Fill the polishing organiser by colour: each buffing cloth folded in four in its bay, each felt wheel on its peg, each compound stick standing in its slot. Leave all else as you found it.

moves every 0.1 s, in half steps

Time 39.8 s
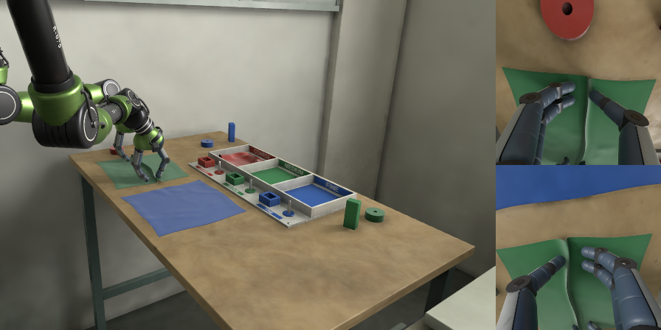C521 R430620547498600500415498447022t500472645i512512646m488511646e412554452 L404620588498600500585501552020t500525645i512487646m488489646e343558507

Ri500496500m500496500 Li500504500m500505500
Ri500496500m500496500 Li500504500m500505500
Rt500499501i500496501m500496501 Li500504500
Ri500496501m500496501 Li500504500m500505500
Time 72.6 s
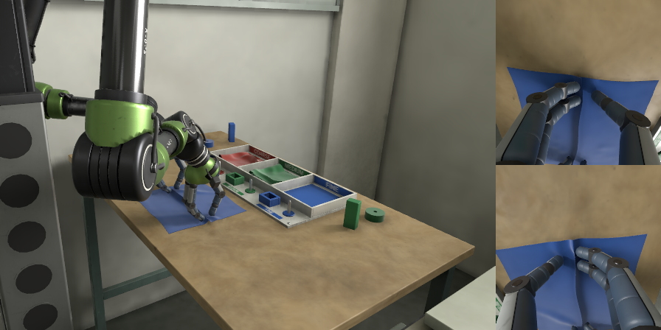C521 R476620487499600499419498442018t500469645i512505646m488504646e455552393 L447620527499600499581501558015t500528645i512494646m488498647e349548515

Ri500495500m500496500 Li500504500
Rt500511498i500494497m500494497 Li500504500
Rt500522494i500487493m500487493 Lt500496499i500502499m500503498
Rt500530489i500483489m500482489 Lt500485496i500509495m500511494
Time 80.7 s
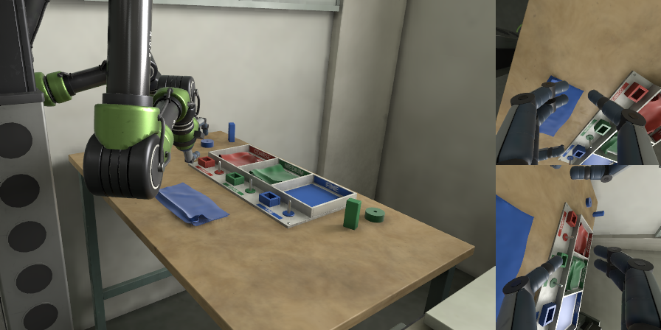C521 R470585524522548585520413544046t500468645i512531646m488531647e456554399 L440590545500600500548500588028t500523646i512478646m488478647e351548503

R531504499507564546500
R529508493505564546500
R526512490503566547500
R521516485499568548500
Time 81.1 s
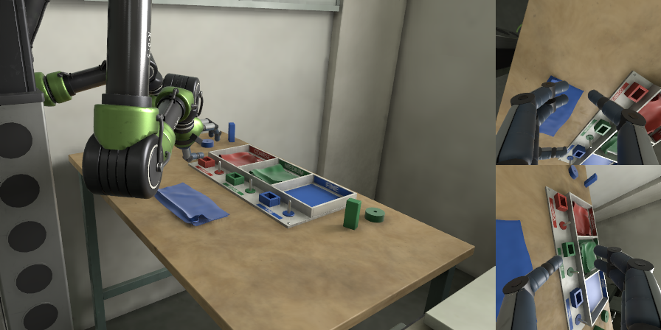C521 R476586523539554574557423527046t500468645i512531646m488531647e455555401 L440590545500600500548500588028t500523646i512478646m488478647e351548503

R519518483499568549500
R513520478497570550500
R507520476496570552500
R498522474494572553500
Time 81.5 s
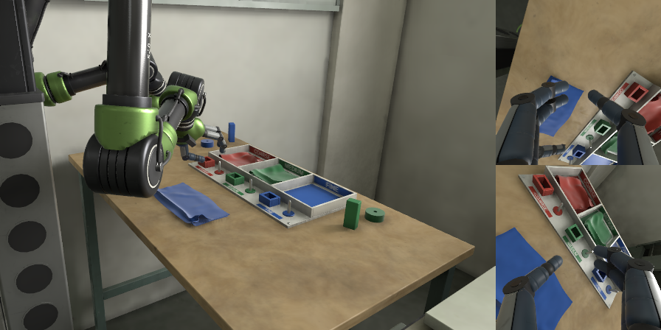C521 R478590519547569555583444498046t500468645i512531646m488531647e454555403 L440590545500600500548500588028t500523646i512478646m488478647e351548503

R492522473490574556500
R483524471489574556500
R475522471487574559500
R467520473483574559500
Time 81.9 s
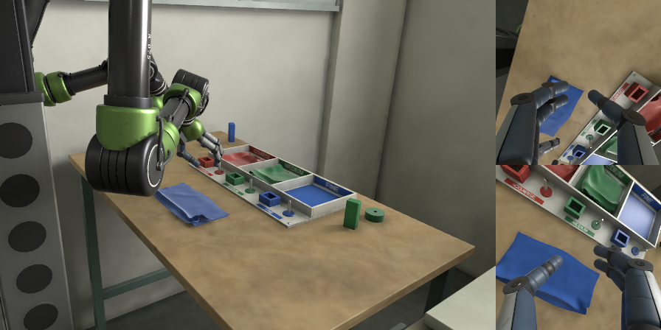C521 R476594514542585533589469466046t500468645i512531646m488531647e454556406 L440590545500600500548500588028t500523646i512478646m488478647e351548503

R461518474481574560500
R454514478477574561500
R450512479477572559500
R455506484479560550500
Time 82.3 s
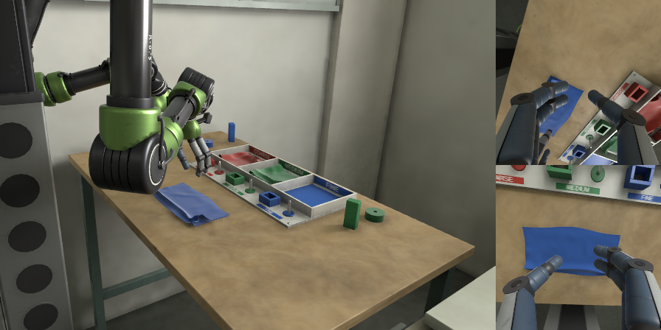C521 R467597509514599506570494429046t500468645i512531646m488531647e454557410 L440590545500600500548500588028t500523646i512478646m488478647e351548503

R464504488482546537500
R480502492489528521500
R489502496
R497502497
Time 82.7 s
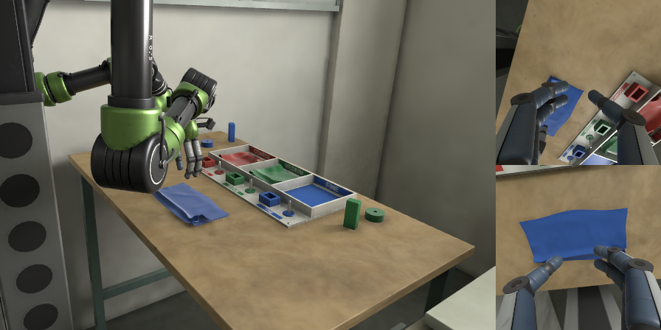C521 R463598508502600498558497418046t500468645i512531646m488531647e454557412 L440590545500600500548500588028t500523646i512478646m488478647e351548503

R500502498
hold
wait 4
L501498498
hold
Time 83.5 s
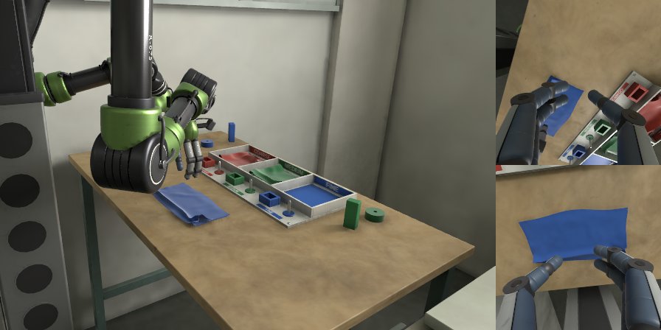C521 R463598508502600498558497418046t500468645i512531646m488531647e454557412 L440590545500600500548500588028t500523646i512478646m488478647e351548503

hold
L500500500
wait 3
R500516502500498500500
R503538503500496500500
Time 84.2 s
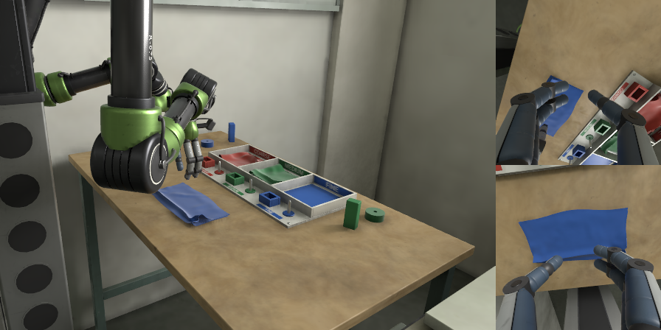C521 R463599508502600498558498419046t500468645i512531646m488531647e454557412 L440590545500600500548500588028t500523646i512478646m488478647e351548503

R503568505499496502500
R505586505499496502500
R503588503500496502500
R502580501
